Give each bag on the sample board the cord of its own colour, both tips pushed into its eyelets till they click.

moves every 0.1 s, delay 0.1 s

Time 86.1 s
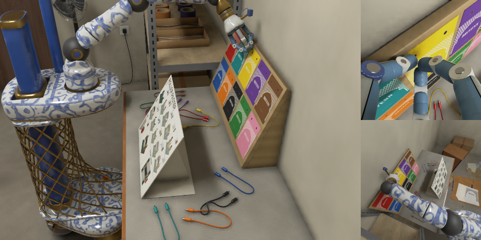C534 R570652607553572455421522443002t500486646i505502644m492504645e456610632

hold
hold
hold
hold
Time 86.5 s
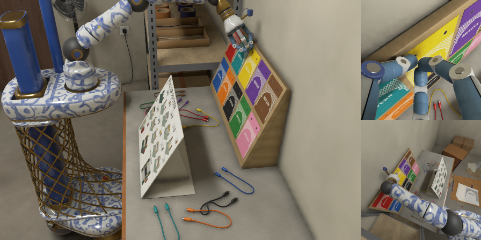C534 R570652607553572455421522443002t500486646i505502644m492504645e456610632

hold
hold
hold
hold
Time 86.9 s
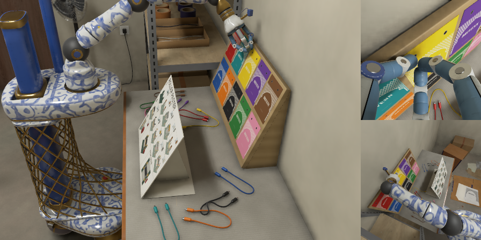C534 R570652607553572455421522443002t500486646i505502644m492504645e456610632

hold
hold
hold
hold
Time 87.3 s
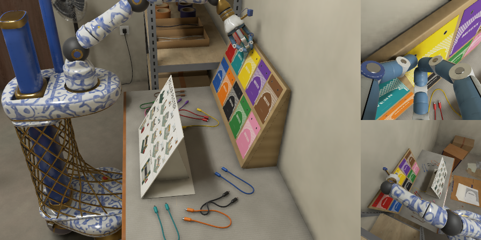C534 R570652607553572455421522443002t500486646i505502644m492504645e456610632

hold
hold
hold
hold
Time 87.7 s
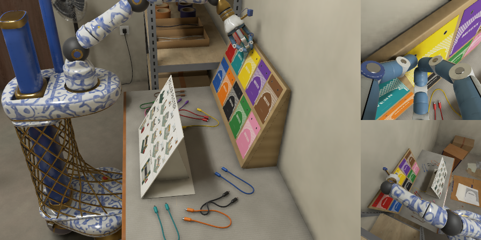C534 R570652607553572455421522443002t500486646i505502644m492504645e456610632

hold
hold
hold
hold
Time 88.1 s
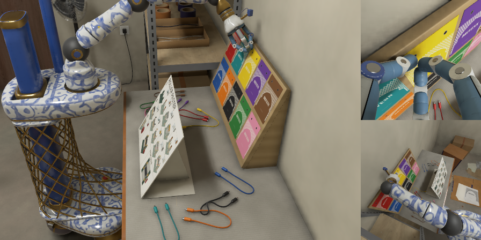C534 R570652607553572455421522443002t500486646i505502644m492504645e456610632

hold
hold
hold
hold
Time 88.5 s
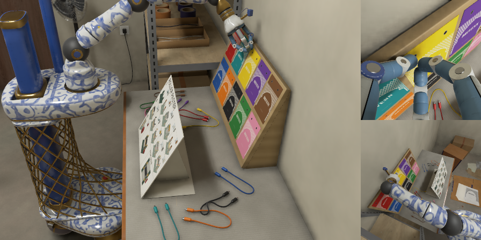C534 R570652607553572455421522443002t500486646i505502644m492504645e456610632

hold
hold
hold
hold
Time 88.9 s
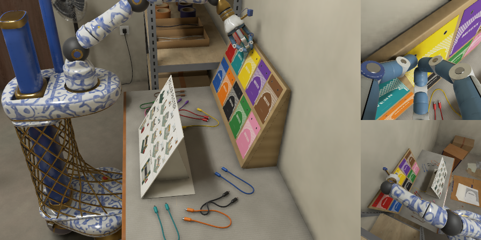C534 R570652607553572455421522443002t500486646i505502644m492504645e456610632

hold
hold
hold
hold
